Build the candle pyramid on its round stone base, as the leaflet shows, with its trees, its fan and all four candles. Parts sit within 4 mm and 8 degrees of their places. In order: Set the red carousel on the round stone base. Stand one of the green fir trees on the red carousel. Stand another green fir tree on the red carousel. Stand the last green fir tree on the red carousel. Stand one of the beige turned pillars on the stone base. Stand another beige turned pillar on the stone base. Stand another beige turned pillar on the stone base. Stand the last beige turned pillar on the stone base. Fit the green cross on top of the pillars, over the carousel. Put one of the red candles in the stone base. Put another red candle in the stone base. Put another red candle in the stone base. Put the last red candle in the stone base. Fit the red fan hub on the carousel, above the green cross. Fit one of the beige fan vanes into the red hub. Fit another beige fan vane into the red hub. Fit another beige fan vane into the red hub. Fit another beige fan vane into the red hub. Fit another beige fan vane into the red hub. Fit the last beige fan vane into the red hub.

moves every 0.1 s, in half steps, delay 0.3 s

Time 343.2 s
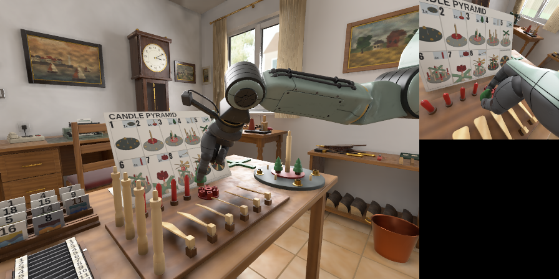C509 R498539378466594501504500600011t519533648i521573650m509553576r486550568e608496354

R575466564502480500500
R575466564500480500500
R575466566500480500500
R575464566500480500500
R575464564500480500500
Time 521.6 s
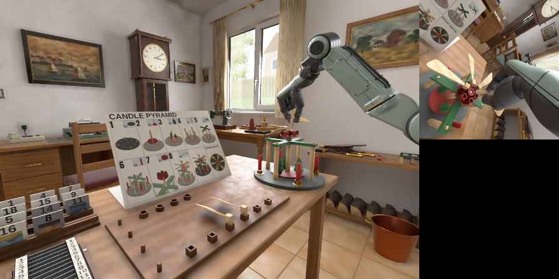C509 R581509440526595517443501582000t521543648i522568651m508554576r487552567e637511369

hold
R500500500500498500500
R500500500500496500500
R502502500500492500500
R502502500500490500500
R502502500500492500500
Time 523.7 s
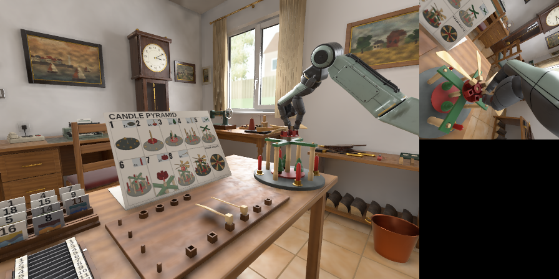C509 R581516440525595520435501576000t521543648i522568651m508554576r487552567e643512365

Rt501509497i502489496
Rt500501500i500499500
Rt500499500i500501500
hold
Rt500499500i500500499
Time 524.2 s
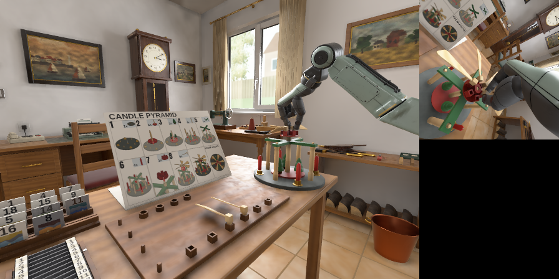C509 R581516440524595520435501576000t520542648i522568651m508554576r487552567e643512365

Ri500501500
Rt500496500i499504500
Ri499504500
Rt500498500i499504500
Rt501501500
Ri500501500
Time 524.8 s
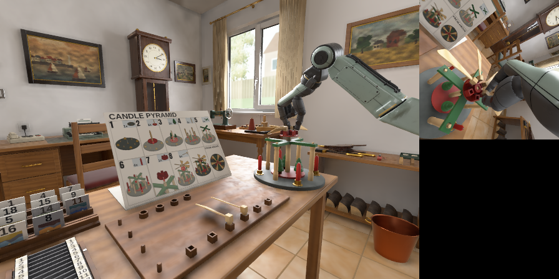C509 R581516440524595520435501576004t520540649i521571651m508554576r487552567e643512365

Rt500501500m500500502r500499502
Rm500499506r500499506
Rt499500500i500499500m500497507r500499506
Rm500499508r500499507
R505500503r500499506
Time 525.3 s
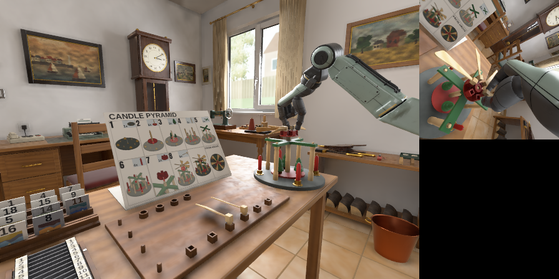C509 R581516440525595520435501576006t521539649i521575651m508554576r487551568e643512365

R512498512m499501505r500498505
R515496518500496500500i500500499
R511498516500488500500m500500503
R502500512500478500500
R496500509500470500500m500500501
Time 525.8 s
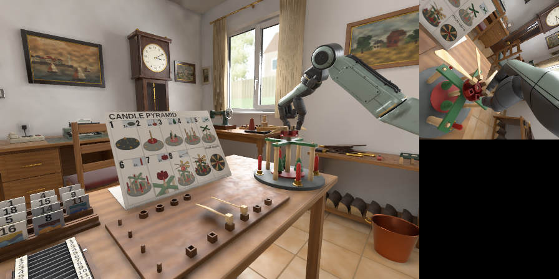C509 R583516441525595520435501576005t520539649i521574651m508552586r487549578e644512365

R491498508500468500500
R491498508500466502500
R489500506500466502500
R489502504500466500500
R489500504500466500500
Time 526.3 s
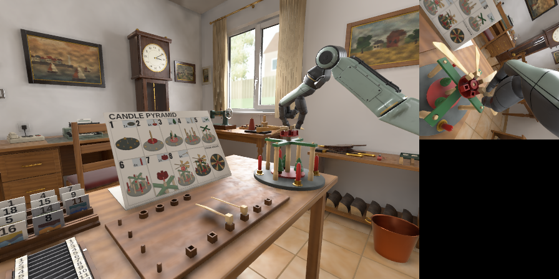C509 R582515445519595525418501558005t520539649i521574650m508552589r487548579e645512367

R491500504500466500500
R489500504500466500500
R488500502500466500500
R488500502498466500500
R488500500498464502500
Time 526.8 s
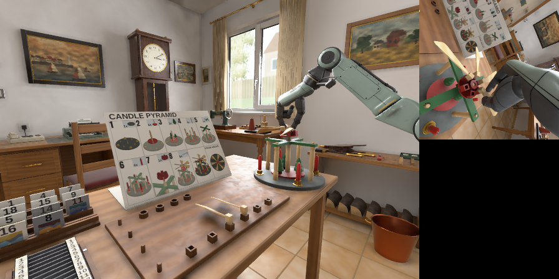C509 R579515446511595530405501531005t520539649i521574650m508552589r487548579e644512369

R490500500500466502500
R489500498500466500500
R489500498500468500500
R490500500500474500500
R494500499498482500500
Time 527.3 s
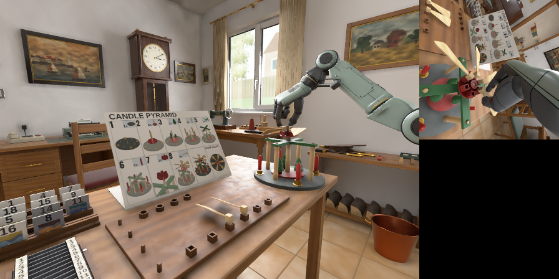C509 R576515446500595532400500498005t520539649i521574650m508552589r487548579e642511375

hold
hold
hold
hold
hold
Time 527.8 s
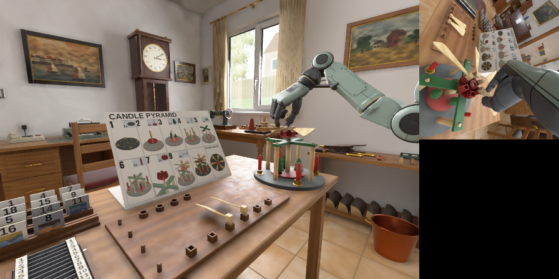C509 R573515446493595531403500478005t520539649i521574650m508552589r487548579e641510379

hold
R500482500t499496500i499504500r500500501
R498462498t500493500i499507500
R486448490500498498500
R472448479500496498500
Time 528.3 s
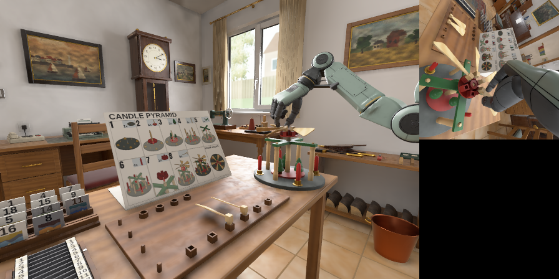C509 R573515446493595531402500478005t520539649i521574650m508552589r487548579e641510379

R448476463498494500500t500499500
R428510448496492501500
R420530441496492499500
R422536441496492501500
R425538443496492501500
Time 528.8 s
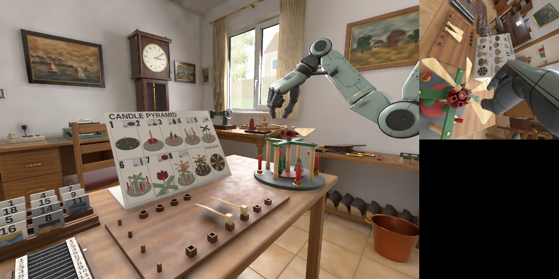C509 R565506440493595530403500474015t520532649i520580650m508553590r487548580e633507383

R428540440496492501500
R433540433498490502500
R438542426498490502500
R443542423498490502500
R449540420498490502500
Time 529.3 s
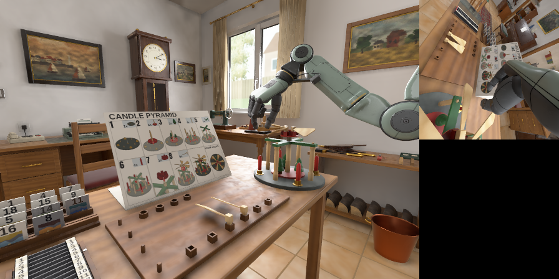C509 R545514425492596526405501468015t520532649i520580650m508553590r487548580e629508378

R454540417498490500500
R456540414498490500500
R460542414498490502500
R464542411498490502500
R467540410498490502500
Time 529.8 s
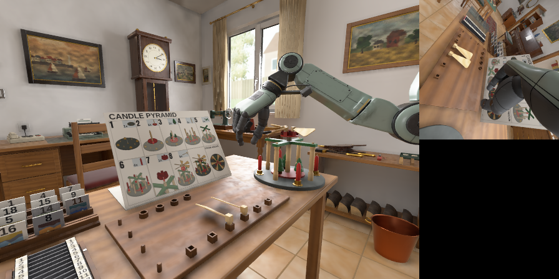C509 R528527401490597524409501458015t520532649i520580650m508553590r487548580e628509369

R469538408498488502500
R471540408500488500500
R471540410500490500500
R473538409498490502500
R476536415498490502500
